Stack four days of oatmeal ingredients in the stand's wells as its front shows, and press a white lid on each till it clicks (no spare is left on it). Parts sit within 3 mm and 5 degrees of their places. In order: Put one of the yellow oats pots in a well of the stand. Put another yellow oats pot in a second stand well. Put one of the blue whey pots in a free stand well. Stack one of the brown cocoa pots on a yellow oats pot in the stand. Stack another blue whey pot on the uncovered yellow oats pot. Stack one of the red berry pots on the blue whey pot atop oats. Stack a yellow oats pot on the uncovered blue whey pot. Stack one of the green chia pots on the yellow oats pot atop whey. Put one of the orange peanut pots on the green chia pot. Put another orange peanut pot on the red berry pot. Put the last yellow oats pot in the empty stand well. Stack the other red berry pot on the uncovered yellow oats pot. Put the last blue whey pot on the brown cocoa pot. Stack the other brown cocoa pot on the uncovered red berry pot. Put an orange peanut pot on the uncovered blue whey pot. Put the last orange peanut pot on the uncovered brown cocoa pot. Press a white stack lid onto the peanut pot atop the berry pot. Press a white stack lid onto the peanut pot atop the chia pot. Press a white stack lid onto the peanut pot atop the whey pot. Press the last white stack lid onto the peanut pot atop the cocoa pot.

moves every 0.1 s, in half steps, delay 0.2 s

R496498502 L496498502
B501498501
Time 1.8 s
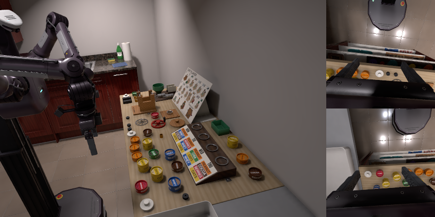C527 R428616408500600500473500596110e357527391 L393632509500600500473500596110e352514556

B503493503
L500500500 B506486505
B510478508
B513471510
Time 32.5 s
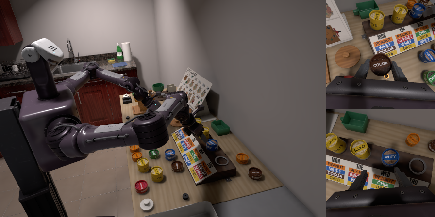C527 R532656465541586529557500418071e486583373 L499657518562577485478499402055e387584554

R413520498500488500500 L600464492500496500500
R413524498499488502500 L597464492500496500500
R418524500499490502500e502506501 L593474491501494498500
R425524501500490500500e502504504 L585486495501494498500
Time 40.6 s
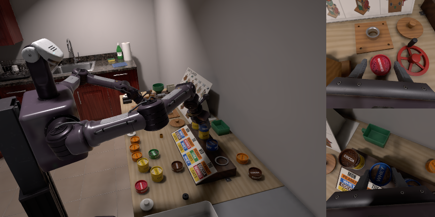C527 R547654490536587535570500428055e486584400 L473679576564577499498500400071e360594561

hold
R498498496500500500516 L498496499500500500480
L498498499
hold
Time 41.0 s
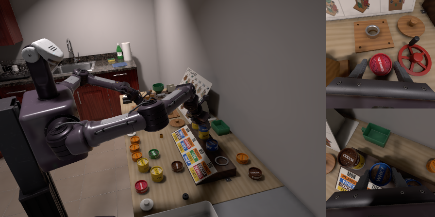C527 R546655491536587535570500428055e486584400 L473680576564577499498500400071e360595561

hold
hold
hold
L498494496
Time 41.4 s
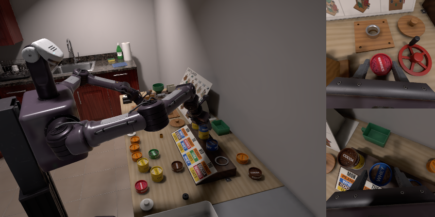C527 R546655491536587535570500428071e486584400 L473680577564577499498500400055e360595561

R498490496 L498486496
R498480496 L500474497500500500495
R495464496 L500452497
R492454493501498498500 L500434497
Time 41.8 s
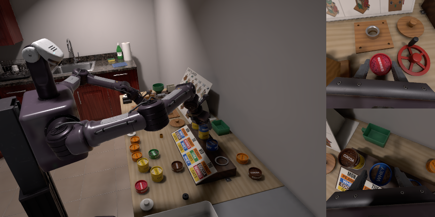C527 R546654490536587535570500428071e486584400 L473678576564577499498500400055e360595561

R482458487501492498500 L505426488
R472468481500488500500 L517426475
R459484474500484500500 L537438455e532470497
R447496469500478500500e501492450 L553454437e554474497
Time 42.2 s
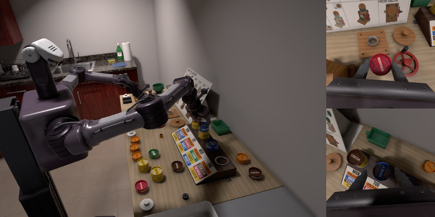C527 R544645489535586537573500431071e486580397 L474664575564576499498500400055e357591561

R437506460500474500500e499494441 L561462428e562480496
R428506458500470500500 L563466422
R421510457499468502500 L564466421
R421508457499468502500 L564468421
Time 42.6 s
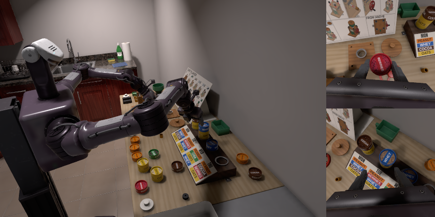C527 R529645481527586543585499448071e486578381 L488653559564577499498500400055e369585560

R422510458500468500500 L564468421
R422512458502468501500 L564470421
R424514457500468503500 L566474422
R424516457499468502500 L564476421e581484459
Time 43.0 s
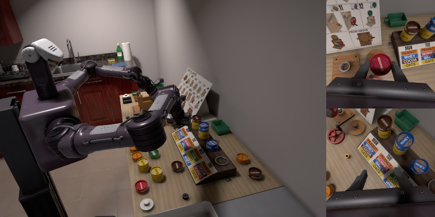C527 R514647473517586547594499467071e484580370 L501648544564577499498500400055e380582557

R422518458500468500500 L564478421e578484454
R422520458500470500500 L564480421e579488447
R422522458500470500500 L564482421
R422524458500468500500 L564484421
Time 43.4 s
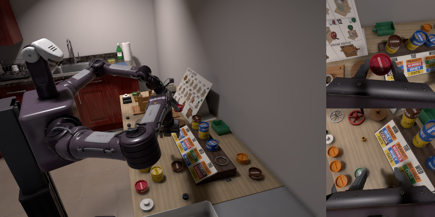C527 R497651464505586550600499491071e481583357 L516643526564577499498500400055e397579548

R424526457499468502500e482512463 L564488421
R424528457499468502500e482512469 L566488422
R422528458500470500500e481514467 L565490424
R427528459500472500500 L560492425
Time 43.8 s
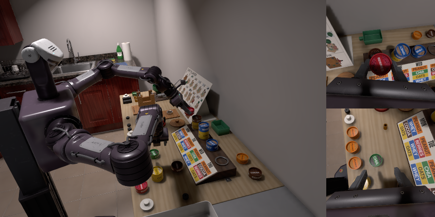C527 R480657454493586550599499515071e476587347 L531640508564577499498500400055e413578534

R443528468500478500500 L551500436
R458530479499484502500 L539510452
R472526489499490502500 L524518470
R486518495 L509516487
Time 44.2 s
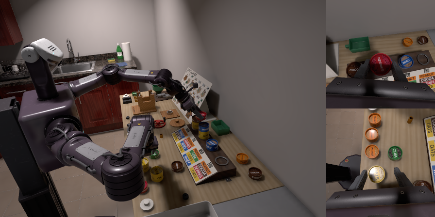C527 R465664446483586548594500535071e471591340 L545641491564577499498500400055e428581511

R493508499498498499500 L500510497
hold
hold
L496496499
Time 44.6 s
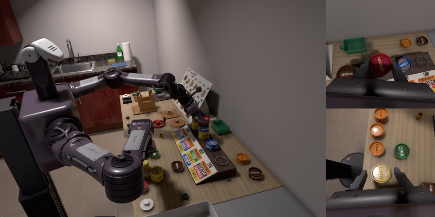C527 R464667445482587547593500537071e471592340 L547643489564577499498500400055e429583508

hold
hold
L495500503
R497498503 L492500506
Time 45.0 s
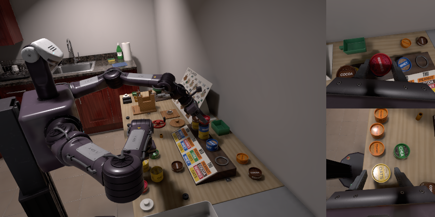C527 R464667445482587547593500537071e471592340 L547643489564577499498500400055e429583508

hold
R497500503
hold
R497498500
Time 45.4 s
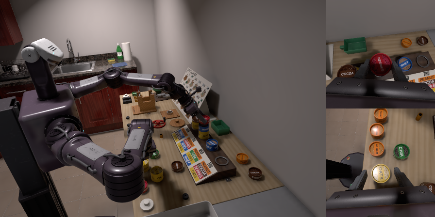C527 R464667446482587546593500537071e471592340 L547643490564577499498500400055e429583509

R497502500 L494500500
R496512502 L493506499
R493522502502500501500 L493512499
R496530502 L494514500
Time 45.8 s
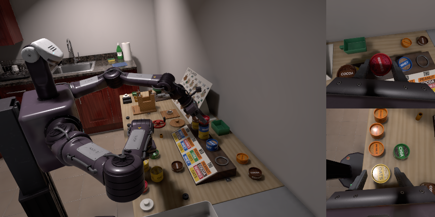C527 R464668446482587546593500537071e472592341 L546644489564577499498500400055e429583509

R499532502 L494514500
R497524500 L496512499
R496514499 L496506499
R497504500
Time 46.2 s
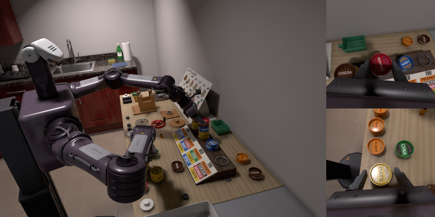C527 R464674446481586547593500537071e472594341 L546647489564577499498500400055e429584509

hold
hold
R496498502500500500480 L496498502501500498516
hold
hold
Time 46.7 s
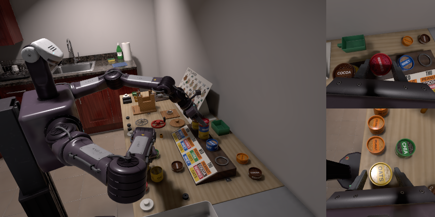C527 R463676446481586547593500537071e473594342 L546648489564577499498500400055e429585510

hold
hold
hold
R499494502498500499495 L494494500
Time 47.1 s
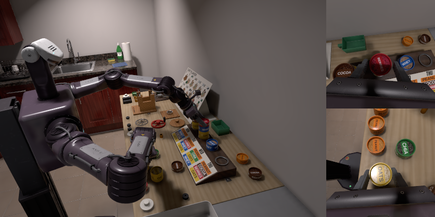C527 R463676446481586547593500537055e473594342 L546648489564576499498501400071e429585510

R500484500 L494484500
R503470503500502500500 L494472500
R513456503 L487460499
R532448509500506500500 L476458494498502499500
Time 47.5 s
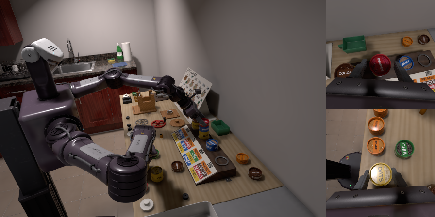C527 R464673446482586547593500537055e473594342 L546645489565576499498501400071e429584510

R559450517500510500500e508476512 L463470491500506497500
R581458523500514500500 L450490488500508497500
R592462525500516500500 L438510483498510496500
R595464525500516500500 L428522479500512494500
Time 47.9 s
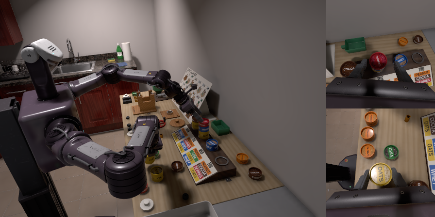C527 R477662449485586548596500530055e473589343 L539639487566575497495500400071e424579518

R596466524498516499500 L418528475500514494500
R595468522500518497500 L412532473498514496500e460504555
R596468521501518498500e518478540 L408534472498514496500
R599470521500518500500 L406536471498516493500
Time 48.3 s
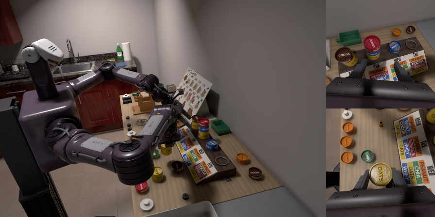C527 R499655454491586550599500517055e477586350 L522645482568572490485500401071e415579533

R601474522498518499500 L408538472498516493500
R599478523500518497500 L409544473498514496500
R599478523501518498500 L410544472497514495500
R598480522500518500500 L410544472498516493500
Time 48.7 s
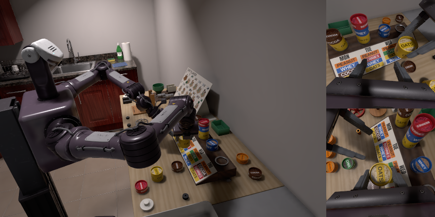C527 R522649459498586550600501504055e482582360 L502654476570569482474500403071e405583543

R598484522498518499500 L412546473500514494500e464524529
R588492521500516497500 L419546477498512496500e473528522
R571504517501514498500 L435546480498510496500e477528517
R552514511501510498500 L452542485497508497500e484530512
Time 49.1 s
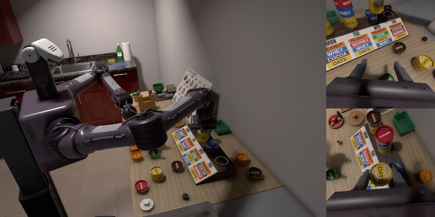C527 R541646463503587550600501492055e485580372 L485663471571566474465501406071e399587549

R530516505500506497500 L473530492498506499500
R513516501 L486520495
R503508500500502500500
hold
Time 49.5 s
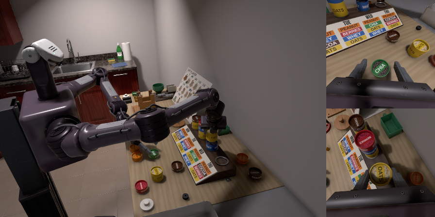C527 R552650465507586550599500486055e487582382 L476671468570564470460500408071e395594552

hold
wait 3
R496496499 L499500502
hold
hold
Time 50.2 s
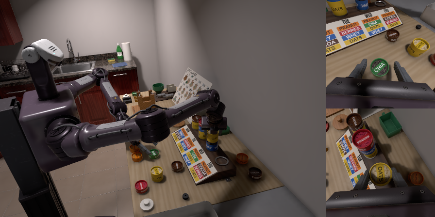C527 R552650465507586550599500485055e487583383 L476671468570564470460500408071e395594552

R494498500
hold
R496500499 L498502499
R496506499 L500510500
R497514500 L499520502
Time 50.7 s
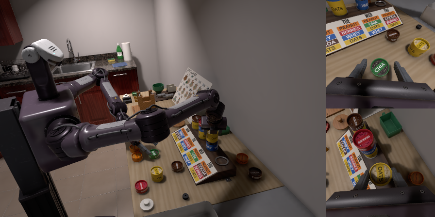C527 R552650465507586550599500485055e487582382 L476672468570564470460500408071e395594552

R497518500 L499528502
R494516500 L497528500498500499500
R496510499 L497522500
R496504499 L497512500
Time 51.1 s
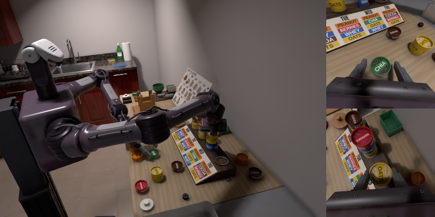C527 R552654465507586550599500485055e487584382 L477677468570564470460500408071e396598551

L497504497
hold
hold
R497500500500500500516 L499498502500500500480
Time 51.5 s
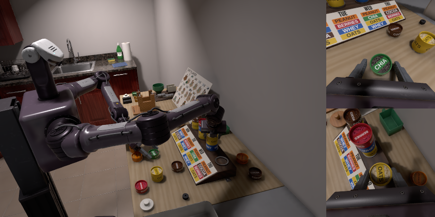C527 R552655465507586550599500485055e487585382 L476680468570564469460500408071e396599551

hold
hold
hold
hold
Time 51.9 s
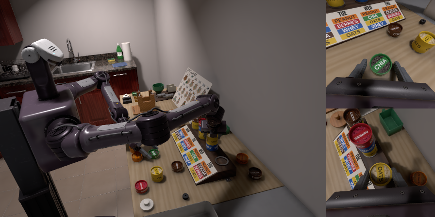C527 R552655465507586550599500485066e487585382 L477679468570564469460500408071e396599551

hold
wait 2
R496494499 L497494500500500500495
R496488499 L497486500
R497480500 L501470498
